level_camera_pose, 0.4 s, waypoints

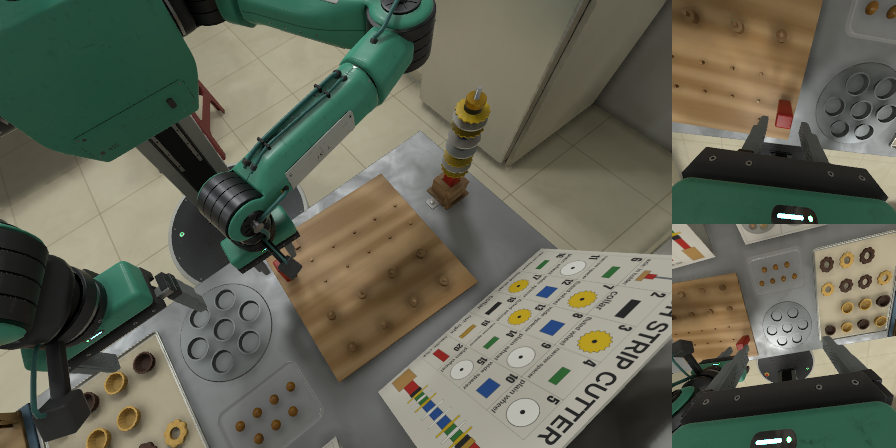R -277 410 66, 0 100 0, -82 0 -58, 110. L -184 593 220, 0 100 0, -83 0 -55, 46. Camera 1457, -11 90 43, 99 13 0
R431603266500600500418500442110 L454648305500600500417500445046

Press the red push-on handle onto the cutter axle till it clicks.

L454666305500600500417500445046
